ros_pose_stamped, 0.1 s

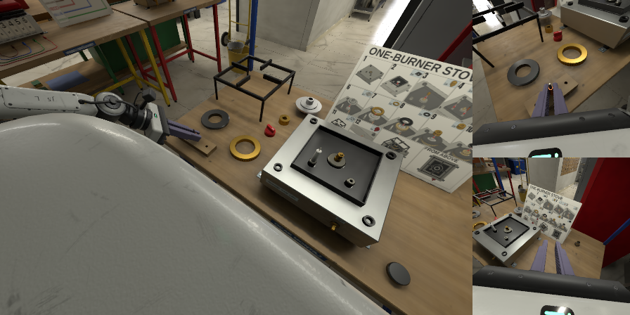R 456 -336 1113, 73 39 -56, 47 -88 0, 19. L 373 427 841, 64 -36 -68, -48 -88 1, 11. Base. Camera 127 46 1302, 46 37 -81, 63 -78 0
right_pose: {position: {x: 0.4557, y: -0.3360, z: 1.1133}, orientation: {x: -0.857, y: -0.213, z: -0.455, w: 0.115}}
right_gripper: {position: 0.0194}
left_pose: {position: {x: 0.3733, y: 0.4268, z: 0.8413}, orientation: {x: 0.887, y: -0.228, z: 0.387, w: 0.103}}
left_gripper: {position: 0.0107}
base: {forward: 0.0000, left: 0.0000, turn_left: 0.000}

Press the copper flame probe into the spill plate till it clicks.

right_pose: {position: {x: 0.4557, y: -0.3362, z: 1.1130}, orientation: {x: -0.857, y: -0.213, z: -0.455, w: 0.115}}
left_pose: {position: {x: 0.3725, y: 0.4262, z: 0.8412}, orientation: {x: 0.888, y: -0.227, z: 0.387, w: 0.103}}
left_gripper: {position: 0.0000}
base: {forward: 0.0001, left: 0.0000, turn_left: 0.000}
